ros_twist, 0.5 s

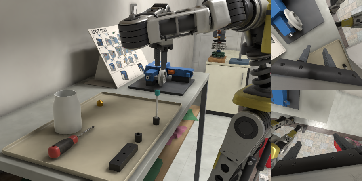R 330 -309 221, 0 0 -100, 71 -71 0, 110. L 329 185 146, 3 -8 -100, -91 41 -6, 42. Base. Camera -328 1050 391, 64 -70 -31, -74 -68 1

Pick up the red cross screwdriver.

right_twist: {linear: {x: 0.000, y: 0.000, z: 0.000}, angular: {x: 0.00, y: 0.00, z: 0.00}}
right_gripper: {position: 0.110}
left_twist: {linear: {x: -0.019, y: 0.157, z: 0.008}, angular: {x: -0.08, y: 0.09, z: 1.26}}
left_gripper: {position: 0.042}
cmd_vel: {linear: {x: 0.000, y: 0.000}, angular: {z: 0.000}}
